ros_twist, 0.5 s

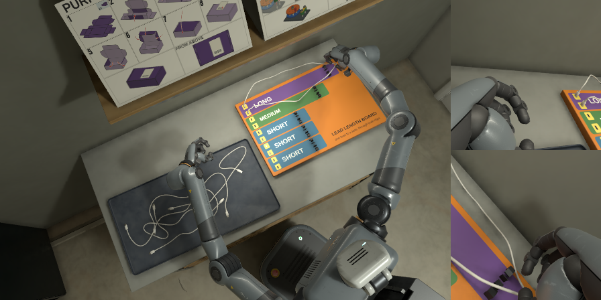R 518 -736 81, -1 -3 -100, 98 -21 0, 6, tips 17 30 108, 25 62 109, 6 44 75, -13 40 67. L 693 -88 117, -40 -65 -65, -90 39 17, 9, tips 17 -29 108, 26 -65 109, 6 -44 75, -13 -40 67. Base. Camera 325 154 1508, 22 -19 -96, -78 -62 -5

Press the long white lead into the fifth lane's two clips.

right_twist: {linear: {x: 0.003, y: 0.011, z: -0.043}, angular: {x: 0.00, y: 0.00, z: 0.00}}
right_gripper: {position: 0.007}
right_thumb: {thumb_x: 0.000, thumb_y: 0.000, thumb_z: 0.000}
right_index: {index_x: 0.000, index_y: 0.000, index_z: 0.000}
right_middle: {middle_x: 0.000, middle_y: 0.000, middle_z: 0.000}
right_ring: {ring_x: 0.000, ring_y: 0.000, ring_z: 0.000}
left_twist: {linear: {x: 0.000, y: 0.000, z: 0.000}, angular: {x: 0.00, y: 0.00, z: 0.00}}
left_gripper: {position: 0.010}
left_thumb: {thumb_x: 0.000, thumb_y: 0.000, thumb_z: 0.000}
left_index: {index_x: 0.000, index_y: 0.000, index_z: 0.000}
left_middle: {middle_x: 0.000, middle_y: 0.000, middle_z: 0.000}
left_ring: {ring_x: 0.000, ring_y: 0.000, ring_z: 0.000}
cmd_vel: {linear: {x: 0.000, y: 0.000}, angular: {z: 0.000}}
